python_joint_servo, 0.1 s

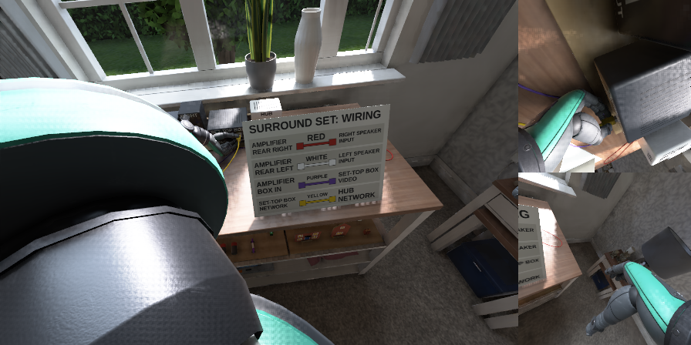R joints 46 -14 -17 102 -13 -111 14, 534 -40 329, 0 0 -100, 100 0 0, 96, tips 15 -12 123, 21 106 124, 4 106 125, -13 107 122, -28 104 102. L joints 6 34 49 58 67 -70 99, 417 651 55, 97 -24 -8, 7 -7 100, 9, tips 15 -37 123, 23 -61 125, 7 -60 125, -10 -43 56, -22 -42 50. Torso joints 295. Base. Head 50 46. Camera 83 62 589, 39 53 -75, 76 -64 -6
right.servo_j([0.810, -0.252, -0.303, 1.784, -0.227, -1.936, 0.250])
right.gripper.move(0.096)
right.move_thumb(0.015, -0.012, 0.123)
right.move_index(0.021, 0.106, 0.124)
right.move_middle(0.004, 0.106, 0.125)
right.move_ring(-0.013, 0.107, 0.122)
right.move_little(-0.028, 0.104, 0.102)
left.servo_j([0.101, 0.588, 0.850, 1.012, 1.175, -1.229, 1.720])
left.gripper.move(0.009)
left.move_thumb(0.015, -0.037, 0.123)
left.move_index(0.023, -0.061, 0.125)
left.move_middle(0.007, -0.060, 0.125)
left.move_ring(-0.010, -0.043, 0.056)
left.move_little(-0.022, -0.042, 0.050)
torso.move(0.295)
base.move(0.000, 0.000, 0.000)
head.move(0.873, 0.798)

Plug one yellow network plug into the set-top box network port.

left.servo_j([0.097, 0.583, 0.850, 1.024, 1.173, -1.229, 1.727])
left.gripper.move(0.000)
left.move_thumb(0.014, -0.042, 0.122)
left.move_index(0.023, -0.058, 0.124)
left.move_middle(0.006, -0.057, 0.124)
left.move_little(-0.021, -0.041, 0.051)
head.move(0.876, 0.798)
